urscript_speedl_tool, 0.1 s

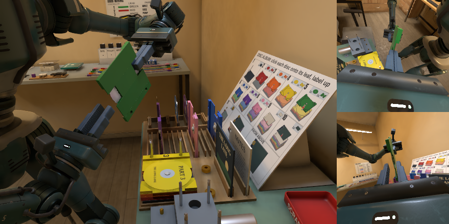R -151 203 501, 44 -50 74, 86 -1 -51, 20. L -85 126 615, -44 50 -74, -86 0 51, 0. Base. Camera 421, -2 39 92, 100 5 0

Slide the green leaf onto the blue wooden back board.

speedl(in_tool([0.000, 0.000, 0.029, 0.00, 0.00, 0.00]), a=5) # right
rq_move(208) # right
speedl(in_tool([0.000, 0.000, 0.000, 0.00, 0.00, 0.00]), a=5) # left
rq_move(255) # left
set_base([0.000, 0.000, 0.00])
